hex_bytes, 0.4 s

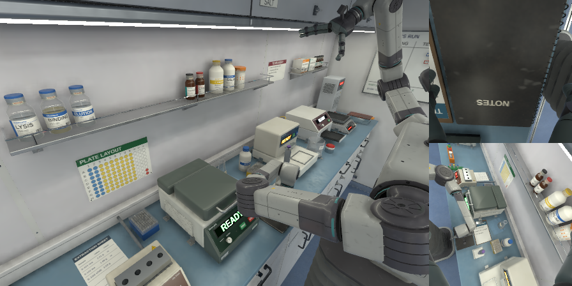R 394 51 898, -76 64 -10, -43 -38 82, 126, tips 0 -101 126, 12 102 129, -12 102 129. L 343 789 773, -1 100 0, 71 1 -70, 126, tips 0 95 132, 12 -93 134, -12 -93 134. Camera 811, 1 47 88, 100 -1 0

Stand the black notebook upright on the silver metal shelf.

8008008008008008000008008008008008008008008008007FE8038AE8008008000008008008008007F27EE8007F27EE
